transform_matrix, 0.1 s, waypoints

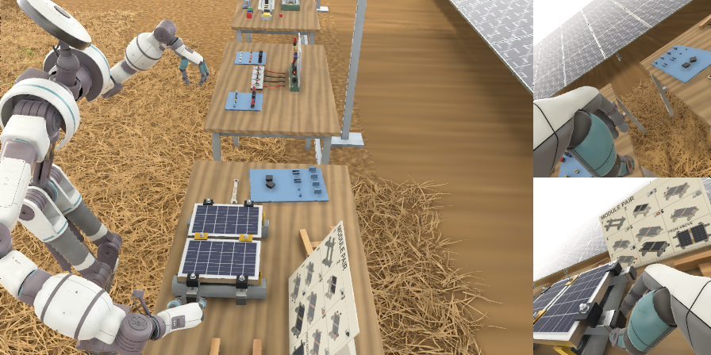R 581 -604 71, 0 87 -50, 100 -1 -2, 13, tips 23 35 153, 24 80 155, 9 55 79. L 444 524 291, 0 1 -100, -100 0 0, 40, tips 21 -28 153, 33 -89 155, 9 -88 155. Base. Camera 801 -1632 1232, 0 83 -56, 100 2 2
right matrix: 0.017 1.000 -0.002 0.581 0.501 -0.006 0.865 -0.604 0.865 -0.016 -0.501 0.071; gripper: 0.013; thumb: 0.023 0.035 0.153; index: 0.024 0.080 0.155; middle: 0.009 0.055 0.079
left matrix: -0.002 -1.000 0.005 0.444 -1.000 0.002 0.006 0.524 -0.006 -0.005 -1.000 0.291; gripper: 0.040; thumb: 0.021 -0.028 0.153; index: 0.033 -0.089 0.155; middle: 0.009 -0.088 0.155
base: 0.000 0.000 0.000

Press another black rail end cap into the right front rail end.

right matrix: 0.012 1.000 0.007 0.580 0.494 -0.012 0.869 -0.596 0.869 -0.007 -0.495 0.071; gripper: 0.000; thumb: 0.027 0.076 0.137; index: 0.031 0.039 0.137
left matrix: -0.002 -1.000 0.004 0.445 -1.000 0.002 0.006 0.523 -0.006 -0.004 -1.000 0.290; index: 0.034 -0.089 0.155
base: 0.000 0.000 -0.001
